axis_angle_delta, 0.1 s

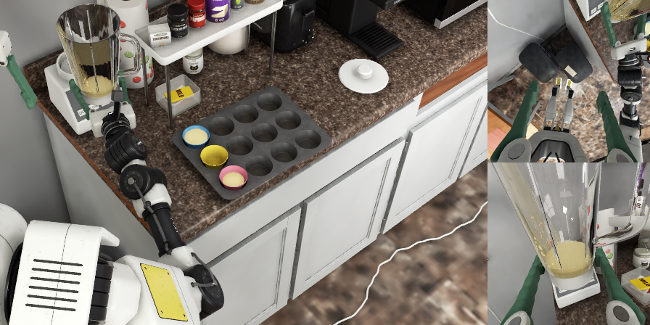R 759 -136 210, 88 47 0, 47 -88 -1, 101. L 514 -9 379, 0 0 -100, 0 -100 0, 124. Camera -503 -587 1447, 65 4 -76, 10 -99 3

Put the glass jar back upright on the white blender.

right position: 3.8 3.4 0.3; rotation: -0.08 -0.31 0.95 1.6; gripper: 9.2
left position: -0.1 0.0 0.0; rotation: -0.95 -0.30 -0.10 0.1
